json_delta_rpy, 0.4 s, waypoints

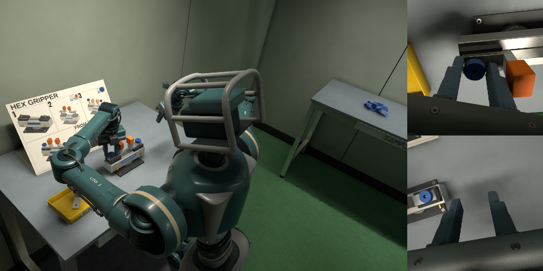R 451 -283 198, 42 -6 -91, -14 -99 0, 35. L 501 -34 105, -1 -1 -100, -35 -94 1, 31. Base. Camera -244 567 916, 39 -71 -58, -80 -57 16

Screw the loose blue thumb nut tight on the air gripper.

{"right": {"position": {"x": 0.0, "y": -0.1, "z": 0.0}}, "left": {"position": {"x": 0.0, "y": -0.1, "z": 0.0}, "rotation": {"roll": 0.5, "pitch": 0.2, "yaw": 56.5}}, "base": {"forward": -0.1, "left": 0.0, "turn_left": 0.0}}
